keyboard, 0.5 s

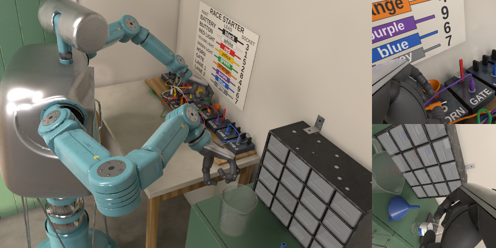R 163 697 707, 14 87 -48, 96 0 29, 12, tips 17 28 107, 17 66 108, 7 43 74. L 164 888 1451, 21 87 -44, -95 7 -32, 12, tips 17 -28 106, 17 -66 108, 6 -43 74. Base. Camera 994, 5 58 82, 100 -9 0

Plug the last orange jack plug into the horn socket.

L> a2 f4 k7 q7 j1
